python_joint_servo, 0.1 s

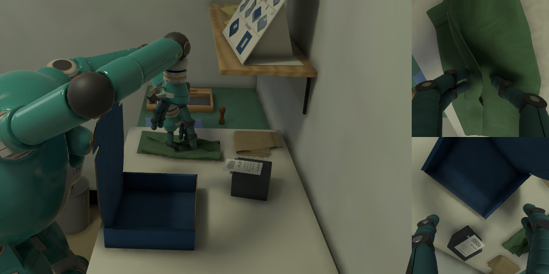R joints 134 65 -88 99 121 -95 -70, 446 -144 237, 0 0 -100, -67 74 0, 126, tips 0 -75 146, 12 74 147, -12 74 147. L joints 99 61 -77 119 -103 102 -41, 456 213 34, 20 35 -91, -46 -79 -41, 33, tips 0 26 146, 12 -24 147, -12 -25 147. Torso joints 446. Base. Camera 474 -1273 765, 4 90 -43, 100 -3 4
right.servo_j([2.346, 1.135, -1.537, 1.727, 2.118, -1.651, -1.219])
right.gripper.move(0.126)
right.move_thumb(0.000, -0.075, 0.146)
right.move_index(0.012, 0.074, 0.147)
right.move_middle(-0.012, 0.074, 0.147)
left.servo_j([1.730, 1.067, -1.347, 2.080, -1.798, 1.774, -0.718])
left.gripper.move(0.033)
left.move_thumb(0.000, 0.026, 0.146)
left.move_index(0.012, -0.024, 0.147)
left.move_middle(-0.012, -0.025, 0.147)
torso.move(0.446)
base.move(0.000, 0.000, 0.000)

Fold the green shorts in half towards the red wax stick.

right.servo_j([2.346, 1.137, -1.538, 1.728, 2.118, -1.651, -1.220])
left.servo_j([1.724, 1.081, -1.347, 2.071, -1.805, 1.764, -0.741])
left.move_thumb(0.000, 0.025, 0.146)
left.move_index(0.012, -0.025, 0.147)
